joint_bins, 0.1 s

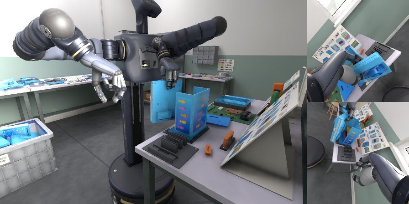R joints 91 80 -83 98 122 -77 -57, 461 -368 252, 0 0 -100, 28 96 0, 16, tips 15 32 124, 23 62 125, 6 63 125, -10 40 66, -21 39 59. L joints 110 7 -97 133 71 -93 124, 340 -34 231, 0 0 -100, -100 5 0, 22, tips 18 -27 124, 29 -63 125, 10 -64 125, -10 -43 56, -22 -41 51. Torso joints 648. Base. Camera 914 -519 381, -79 54 -30, 57 82 -1

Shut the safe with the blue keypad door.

128 128 128 128 128 128 128 42 128 128 128 128 128 128 128 128 128 128 128 128 128 128 128 126 132 125 130 129 123 138 17 128 128 128 128 128 128 128 128 128 128 128 128 128 128 128 128 128 128 128
